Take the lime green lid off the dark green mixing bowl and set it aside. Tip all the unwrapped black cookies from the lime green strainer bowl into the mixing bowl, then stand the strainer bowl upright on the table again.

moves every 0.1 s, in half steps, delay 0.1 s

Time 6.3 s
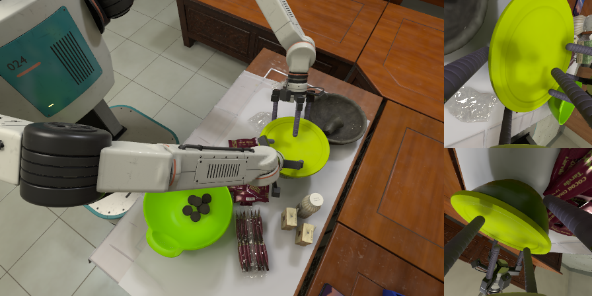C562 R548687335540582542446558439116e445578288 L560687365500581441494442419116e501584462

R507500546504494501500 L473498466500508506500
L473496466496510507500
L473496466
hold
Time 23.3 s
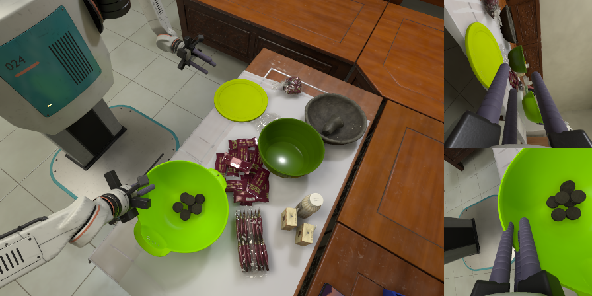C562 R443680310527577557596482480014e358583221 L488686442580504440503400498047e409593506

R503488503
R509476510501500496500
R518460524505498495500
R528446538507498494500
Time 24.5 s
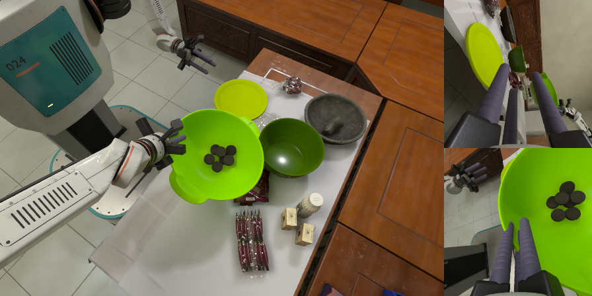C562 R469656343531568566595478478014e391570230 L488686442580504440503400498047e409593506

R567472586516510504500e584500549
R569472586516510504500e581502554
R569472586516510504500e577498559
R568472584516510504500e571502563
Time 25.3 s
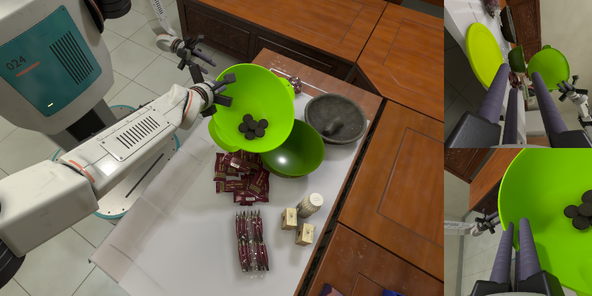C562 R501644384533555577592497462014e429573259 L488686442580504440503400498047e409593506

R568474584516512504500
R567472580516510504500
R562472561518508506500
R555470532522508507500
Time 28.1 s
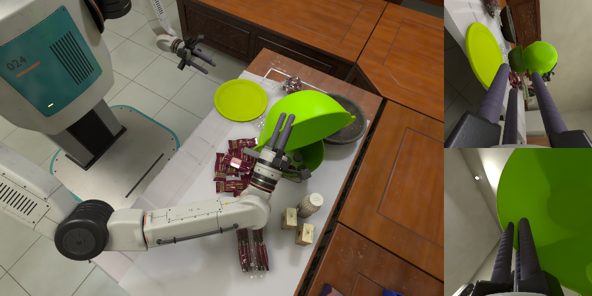C562 R542627338537455581572570505014e422646273 L488686442580504440503400498047e409593506

hold
R498496499
R498496499502500500500
hold
hold
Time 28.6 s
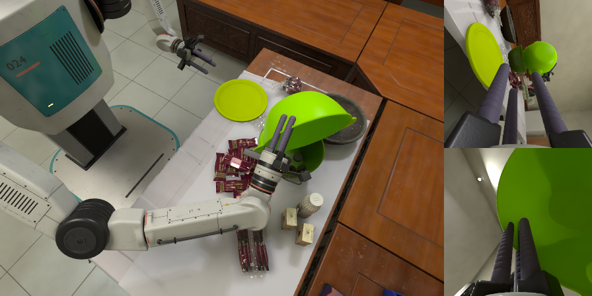C562 R542627337537454581571570507014e422646273 L488686442580504440503400498047e409593506

R500496498504500501500
R499498494507500502500
R499498486513500503500
R501500479517500504500
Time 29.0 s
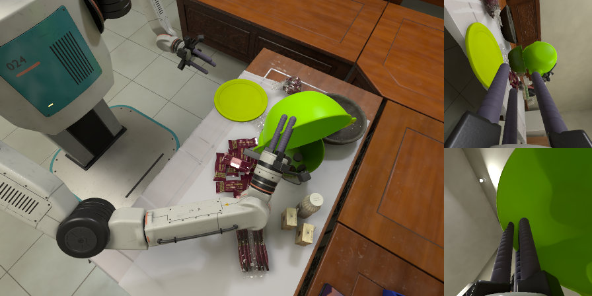C562 R543627337538452579570571509014e421648274 L488686442580504440503400498047e409593506

R502500477520500505500
R502500477522500505500
R502500477524500504500
R502500477522500505500
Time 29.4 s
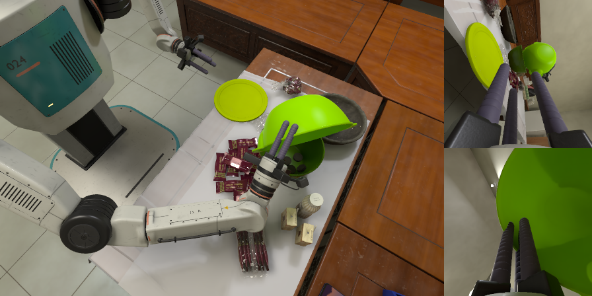C562 R543628332540444572567572518014e421650277 L488686442580504440503400498047e409593506

R501500481517500504500
R501498487511500503500
R499498494506500500500
hold
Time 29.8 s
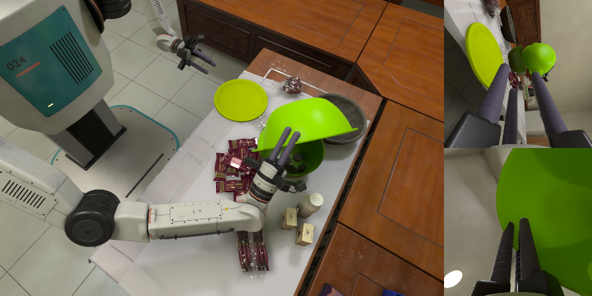C562 R544629328542436565565571528014e421652280 L488686442580504440503400498047e409593506

R498496500502500500500
hold
hold
R492490502495500497500
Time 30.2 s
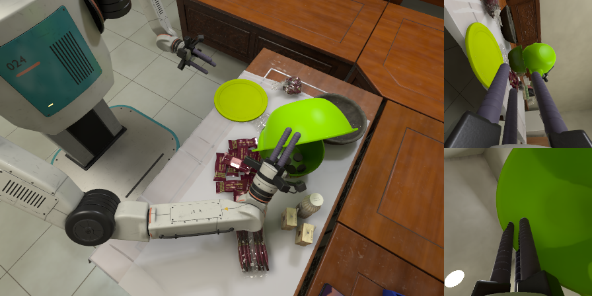C562 R544629328542436564565571528014e421652281 L488686442580504440503400498047e409593506

R487484507490498494500
R477470516481496488500
R468458522471496482500
R452456522462496481500
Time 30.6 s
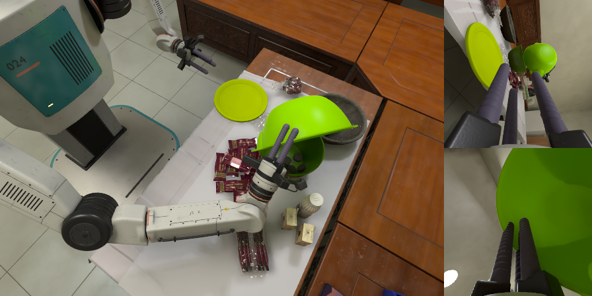C562 R541625331538442572568570521014e420649274 L488686442580504440503400498047e409593506

R435462522458494480500e474472428
R415476515457494478500e460476423
R400490510459494475500e447476418
R386500506459494477500e436472415
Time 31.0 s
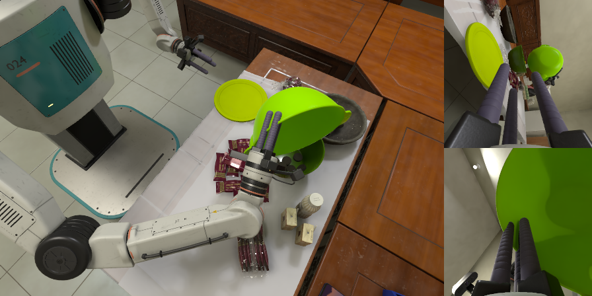C562 R529619335529460587577564504014e414645261 L488686442580504439503400498047e409593506

R378506506457492478500e428464417
R375510502455492476500e427456421
R376514500455492476500e427454430
R385522492455492476500e431450439
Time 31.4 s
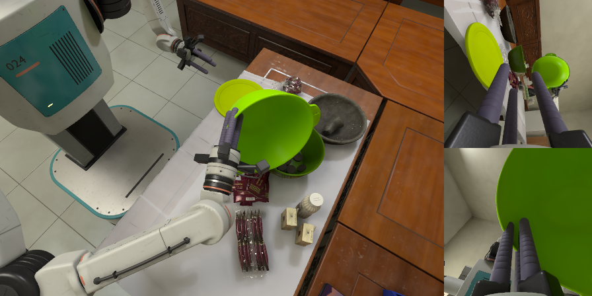C562 R504620336521486597586550488014e398637242 L488686442580504440503400498047e409593506

R399532484455490478500e436448448
R415546472455492478500e440452457
R427560463455492476500e442458465
R433564455457492476500e441464471
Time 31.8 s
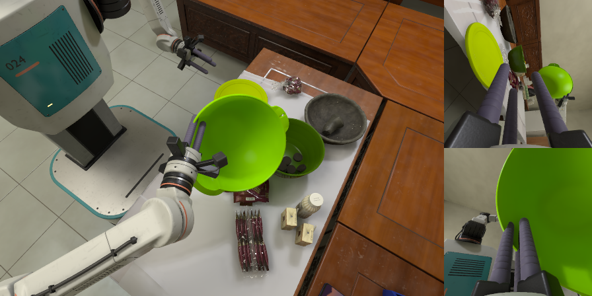C562 R482628333517516597593529478014e382626230 L488686442580504439503400498047e409593506

R435566452455492478500e440466476
R437566452455494478500e439466480
R438566451455494478500e436468483
R440566451455494478500e437474489
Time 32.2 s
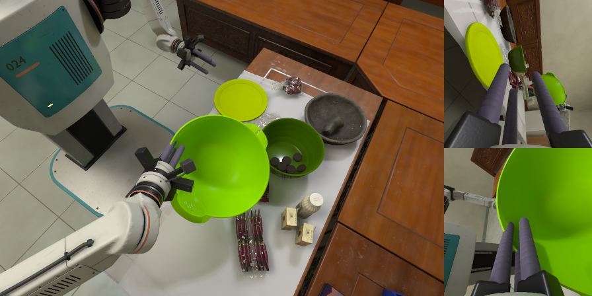C562 R466644322519548586597503477014e364617224 L488686442580504440503400498047e409593506

R441568455458494480500e434480492
R443572463465494482500e437488497
R447578470472496486500e443496502
R449586478477496489500e448504505
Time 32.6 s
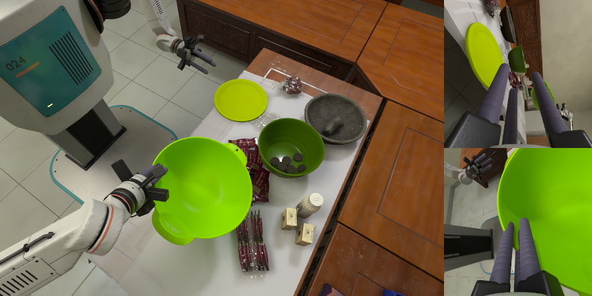C562 R455658314523566571597484483014e353614223 L488686442580504440503400498047e409593506

R453590485481496490500e454510507
R461586491486498493500e465512507
R469580493490500494500e473516509
R480570495e486520510
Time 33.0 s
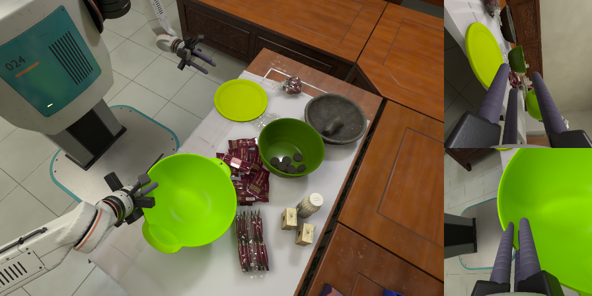C562 R445677310527574562596476488014e343616224 L488686442580504440503400498047e409593506

R489560497498500499500
R496544499498500499500
R500530500
R500520500
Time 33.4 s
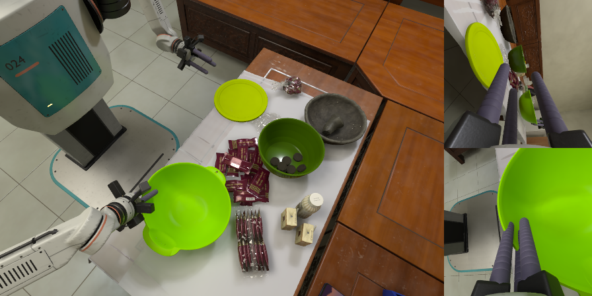C562 R443691309527575560596474488014e342620226 L488686442580504440503400498047e409593506

R498512500
R498504500
hold
hold
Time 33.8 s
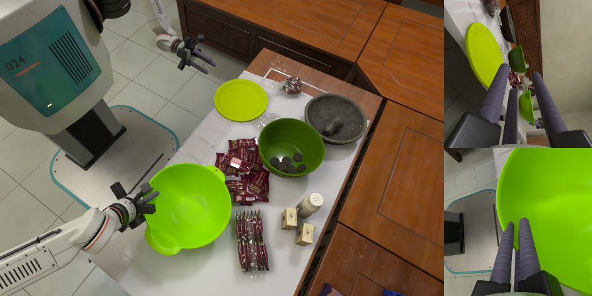C562 R443694309528575559596474488013e342621226 L488686442580504440503400498047e409593506

R500500500500500502519
hold
R500500500500500500500
hold
R498498500500500500520
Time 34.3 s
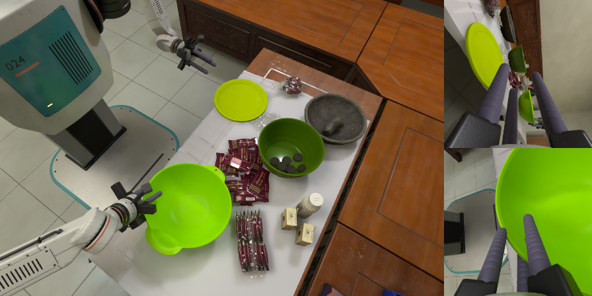C562 R443694309527576559596474488033e343621226 L488686442580504440503400498047e409593506

hold
hold
hold
R498496499
R497490495
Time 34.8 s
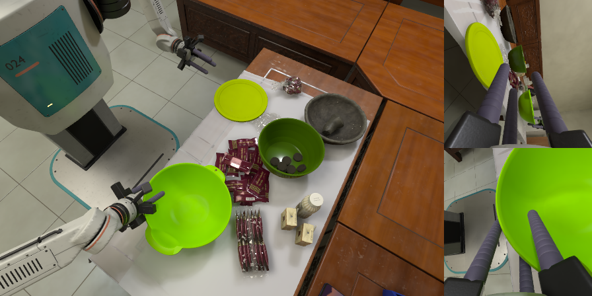C562 R443694309527576559596475488053e342621226 L488686442580504440503400498047e409593506

R495482487
R488468478
R485454471
R484442467
